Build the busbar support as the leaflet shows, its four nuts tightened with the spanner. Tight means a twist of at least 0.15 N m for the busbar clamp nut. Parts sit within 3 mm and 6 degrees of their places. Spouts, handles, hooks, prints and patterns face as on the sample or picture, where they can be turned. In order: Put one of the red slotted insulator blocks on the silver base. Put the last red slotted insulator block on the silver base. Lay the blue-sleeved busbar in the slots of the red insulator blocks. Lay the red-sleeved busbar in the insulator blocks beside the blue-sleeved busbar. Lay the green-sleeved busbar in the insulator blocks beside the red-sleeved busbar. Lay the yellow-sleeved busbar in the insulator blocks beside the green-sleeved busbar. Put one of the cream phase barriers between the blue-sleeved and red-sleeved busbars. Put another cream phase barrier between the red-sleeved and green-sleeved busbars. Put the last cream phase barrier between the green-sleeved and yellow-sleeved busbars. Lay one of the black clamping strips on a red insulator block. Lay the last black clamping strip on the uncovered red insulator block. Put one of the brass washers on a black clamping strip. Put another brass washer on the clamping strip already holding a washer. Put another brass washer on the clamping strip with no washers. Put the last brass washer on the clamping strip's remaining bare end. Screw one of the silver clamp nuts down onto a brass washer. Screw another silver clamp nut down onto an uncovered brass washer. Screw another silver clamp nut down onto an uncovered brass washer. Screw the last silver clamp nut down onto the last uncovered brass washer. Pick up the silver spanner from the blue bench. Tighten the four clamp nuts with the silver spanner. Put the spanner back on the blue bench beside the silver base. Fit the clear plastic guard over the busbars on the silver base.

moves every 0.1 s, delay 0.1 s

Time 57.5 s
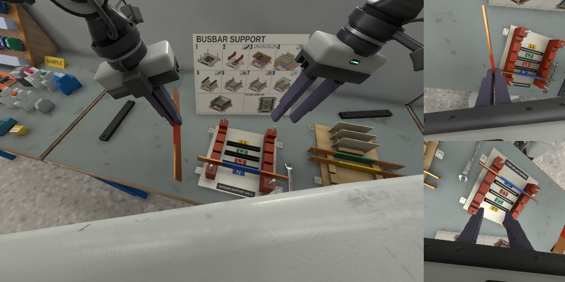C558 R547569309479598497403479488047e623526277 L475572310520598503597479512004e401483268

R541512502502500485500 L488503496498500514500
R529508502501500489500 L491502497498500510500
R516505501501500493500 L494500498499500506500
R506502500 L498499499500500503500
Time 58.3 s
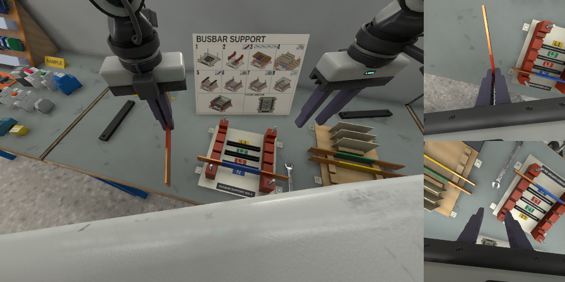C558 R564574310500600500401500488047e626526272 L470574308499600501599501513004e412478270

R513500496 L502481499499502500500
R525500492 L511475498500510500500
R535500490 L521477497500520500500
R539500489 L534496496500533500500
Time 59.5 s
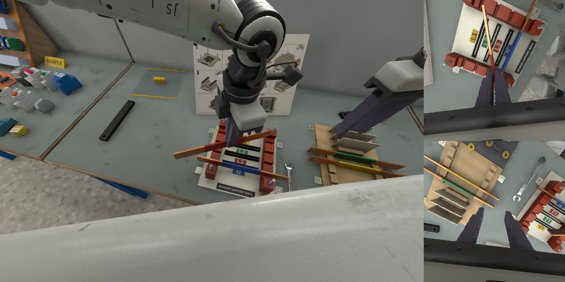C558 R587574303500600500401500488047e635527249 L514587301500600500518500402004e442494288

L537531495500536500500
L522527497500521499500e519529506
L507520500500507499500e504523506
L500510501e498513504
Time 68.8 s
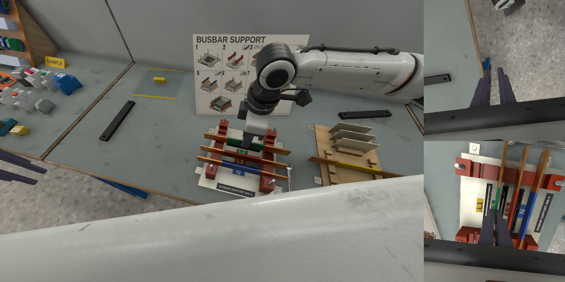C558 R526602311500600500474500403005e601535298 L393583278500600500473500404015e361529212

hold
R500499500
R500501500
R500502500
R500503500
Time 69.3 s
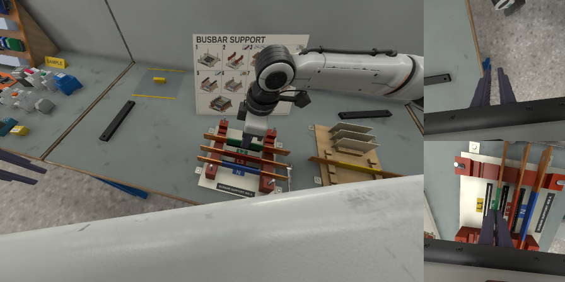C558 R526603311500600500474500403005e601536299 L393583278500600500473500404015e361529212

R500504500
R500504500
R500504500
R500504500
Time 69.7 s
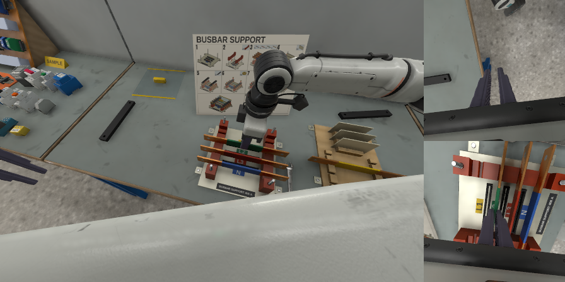C558 R526605311500600500474500403005e601537298 L393583278500600500473500404015e361529212

R500504499500500500511
R500502499
R500500500
hold
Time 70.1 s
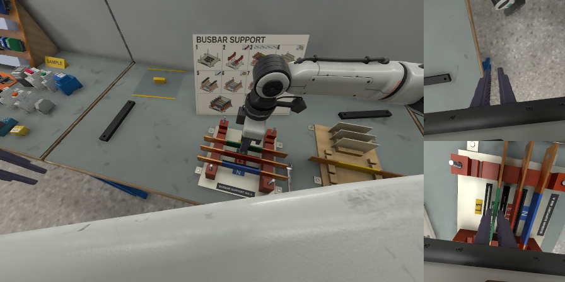C558 R526607311500600500474500403013e601538298 L393583278500600500473500404015e361529212

hold
hold
R501493499
R502485499
R506478499
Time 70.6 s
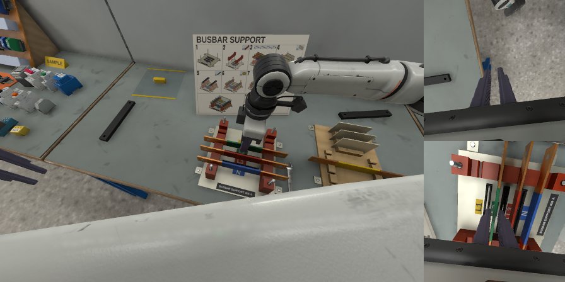C558 R526606311500600500474500403016e601537298 L393583278500600500473500404015e361529212

R515476498500500500503
R533484494
R549494491
R556499489
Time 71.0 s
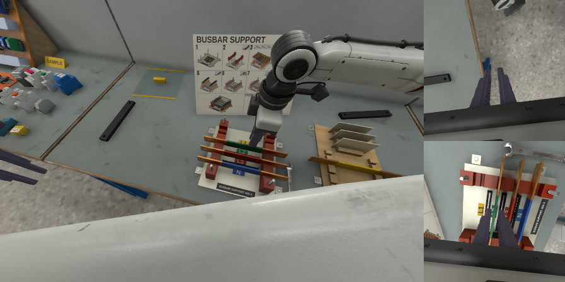C558 R534597309500600500474500403016e608533293 L394583278500600500473500404015e362529212

R556500489
R556501489
R557502489
R557502490
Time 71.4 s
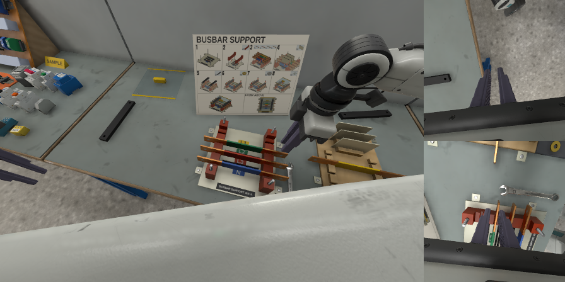C558 R559597304499600500474500403019e627532270 L394583278500600500473500404015e361529212

R556503490
R556505489
R557506489e508495447
R557506490e503498452
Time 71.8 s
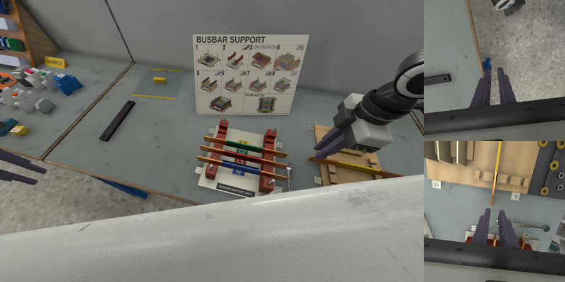C558 R584598299499600500474500403019e635528243 L393583278500600500473500404015e361529212

R555506490e500499457
R553506490e497496467
R547506491e497496474
R530509494
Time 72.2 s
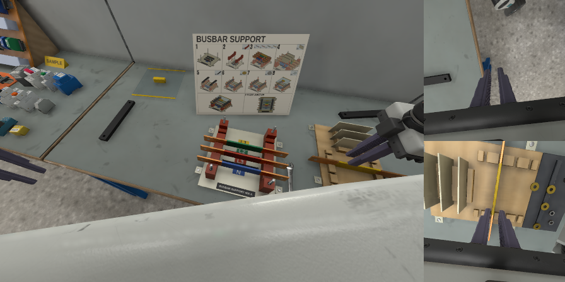C558 R609601294499600500474500403019e635527224 L393582278500600500473500404015e361529212

R514512498
R505508500
hold
R499500500
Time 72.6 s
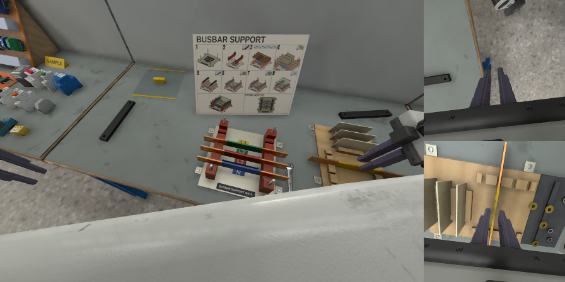C558 R618605293499600500474500403019e635526220 L393583278500600500473500404015e361529212

hold
hold
hold
R500504500
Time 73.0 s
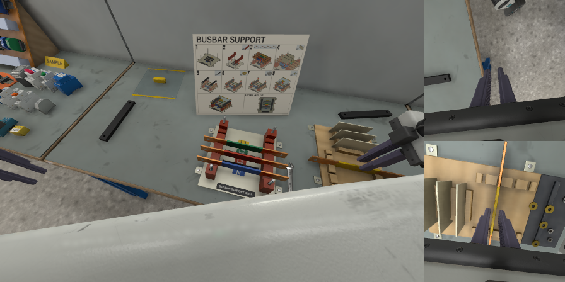C558 R617605293500600500474500403019e635526220 L393583278500600500473500404015e361529212

R500508500500501500500
R500511500
R500512500
R500511500
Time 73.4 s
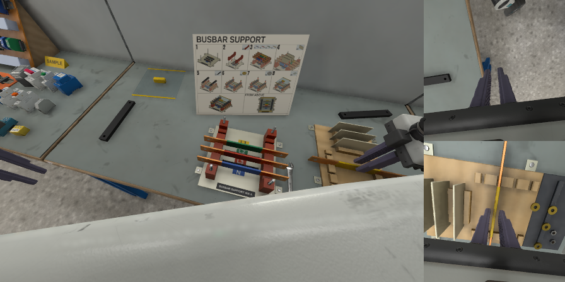C558 R617609293500600500473500404019e635526221 L393583278500600500473500404015e361529212

R500509500
hold
hold
R500500500500500500481
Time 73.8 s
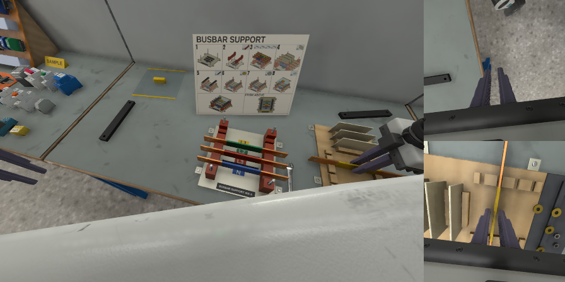C558 R617612293500600500473500404019e635526222 L393583278500600500473500404015e361529212

hold
hold
hold
hold
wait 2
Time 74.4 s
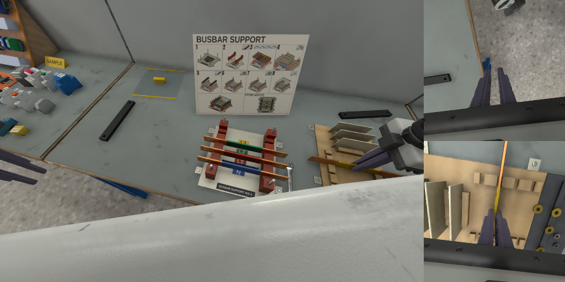C558 R617612293500600500473500404005e635526222 L393583278500600500473500404015e361529212

hold
R500492500
R499482501
R492469503
R483461505
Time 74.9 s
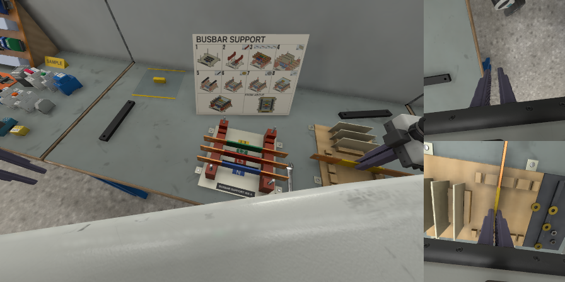C558 R617607293500600500473500404005e635526221 L393583278500600500473500404015e361529212

R466470510
R451485515
R444492518
R443493518
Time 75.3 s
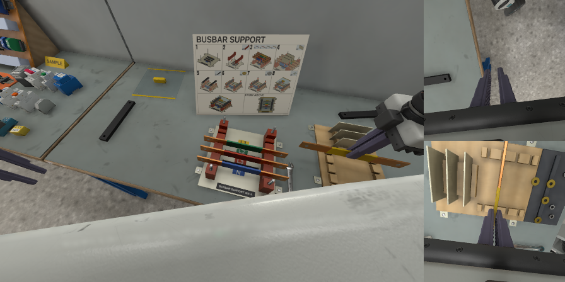C558 R600596298500600500473500404005e636526230 L393583278500600500473500404015e361529212

R443493517
R443493517
R443493517
R443493517e476502560
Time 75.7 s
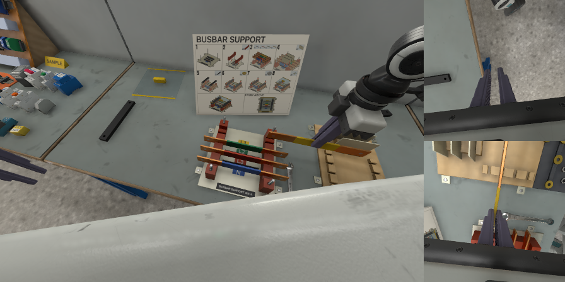C558 R575593306500600500473500404005e633530255 L393583278500600500473500404015e361529212

R443493518e468498559
R443494518e465499554
R443499517e461501549
R445504517
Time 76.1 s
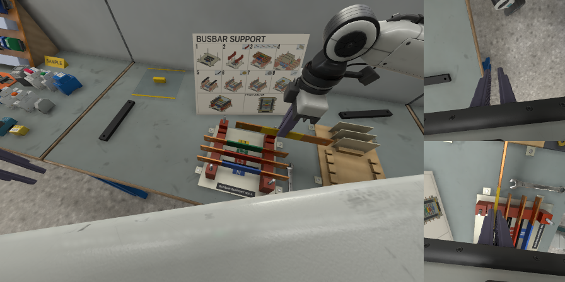C558 R549591314500600499473499404005e620530281 L393582278500600500473500404015e361529212

R450514515
R459522512
R477522507
R494518502
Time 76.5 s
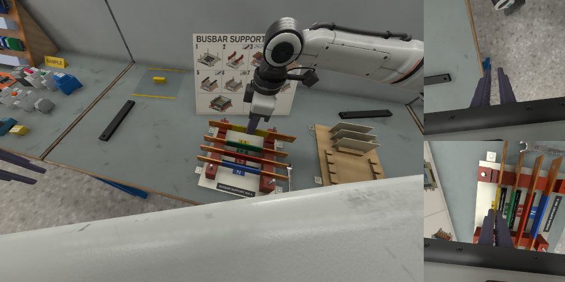C558 R529598320500600499473499404005e602533298 L394582278500600500473500404015e361529212

R501510500
R501502500
hold
hold
hold
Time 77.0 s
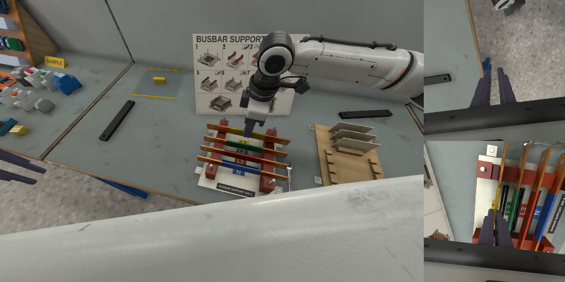C558 R529602321500600500473500404005e601536298 L393582278500600500473500404015e361529212

R500500499500499499500
R500501499
R500503500
R500504500
R500504499
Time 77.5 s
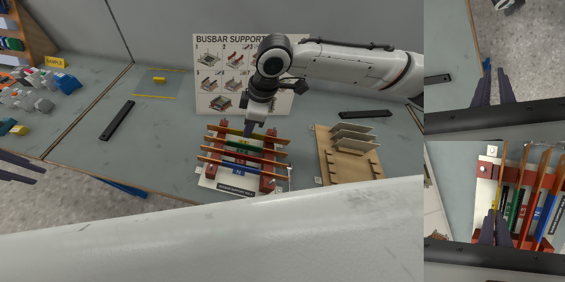C558 R529603321501600500474500403005e601536299 L394582278500600500473500404015e361529212

R500504499
R500505500
R500505500
R500504500500500501511
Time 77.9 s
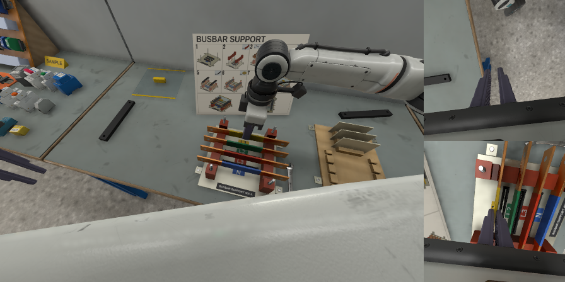C558 R529605320501600500474500403005e601537298 L393582278500600500473500404015e361529212

hold
hold
hold
hold
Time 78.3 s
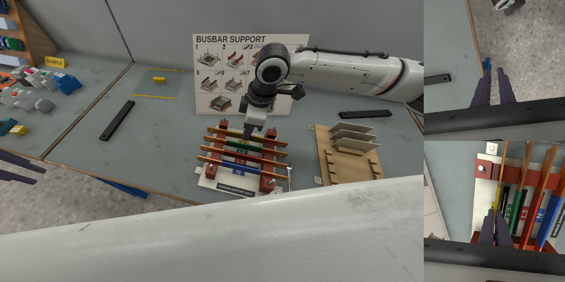C558 R529606320500600500474500403005e601538298 L393582278500600500473500404015e361529212

hold
hold
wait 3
R500493500
R501485500
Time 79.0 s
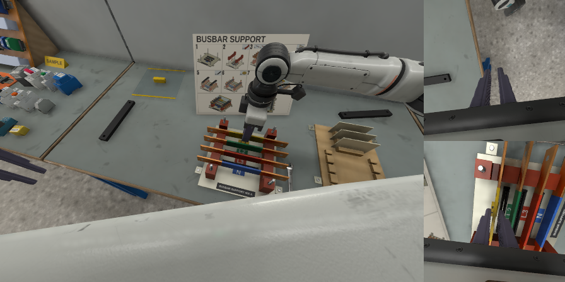C558 R529606320500600500474500403016e601538298 L393582278500600500473500404015e361529212

R506476500
R513470499e511483494
R530473497
R547479496
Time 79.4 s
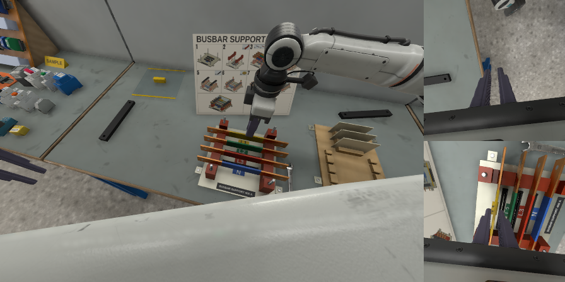C558 R532597320500600500474500403016e604533297 L394583278500600500473500404015e361529212

R555487495
R557495495
R557500495
R558503494
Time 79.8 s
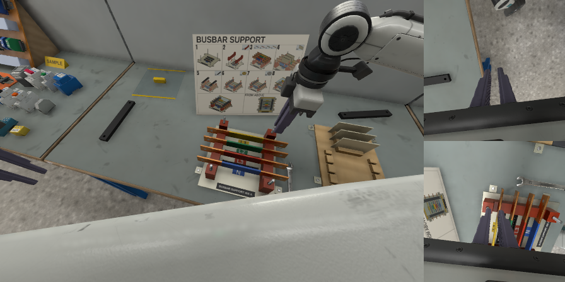C558 R552591318499600500474500403016e620531281 L393583278500600500473500404015e361529212

R558504494500500499500
R557504495
R557505496
R558505495
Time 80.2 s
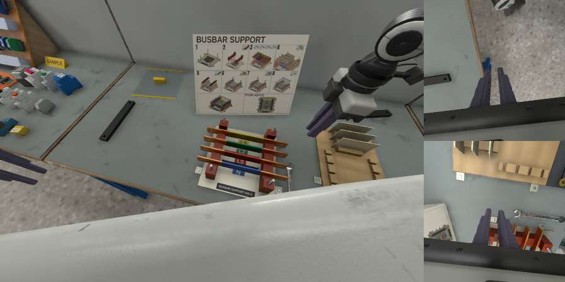C558 R581592315499600500474500403016e632530260 L393583278500600500473500404015e361529212

R558504495
R557504495
R554505495e504499475
R548504496e503501481
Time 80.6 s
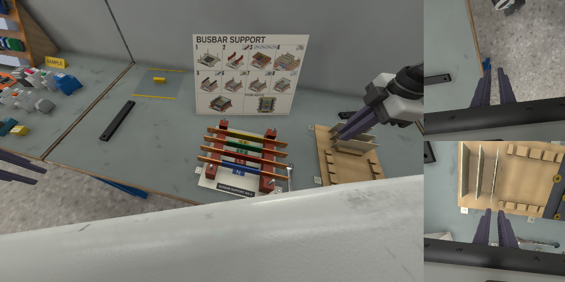C558 R606594313499600500474500403016e635528243 L393583278500600500473500404015e361529212

R534504497e502501488
R519506498
R508504499
R502501500
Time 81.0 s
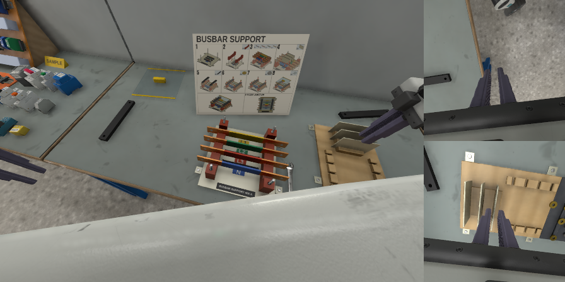C558 R622596311499600500474500403016e636528237 L393582278500600500473500404015e361529212

hold
hold
hold
R500505500
R500509500
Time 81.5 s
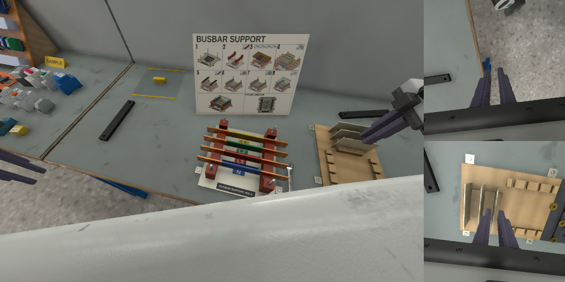C558 R622596311500600500474500403016e636528237 L393582278500600500473500404015e361529212

R500511500
R500510500
R499506500
hold
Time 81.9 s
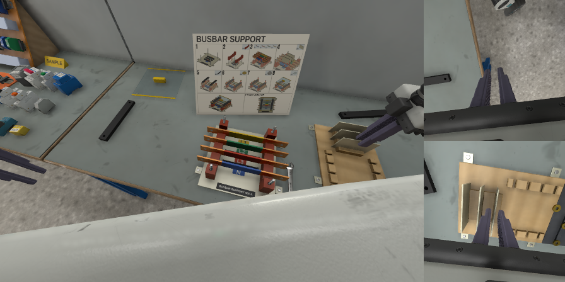C558 R622601311500600500474500403016e636528237 L393582278500600500473500404015e361529212

R500500500
R500500500500500500484
R500500500
hold
hold
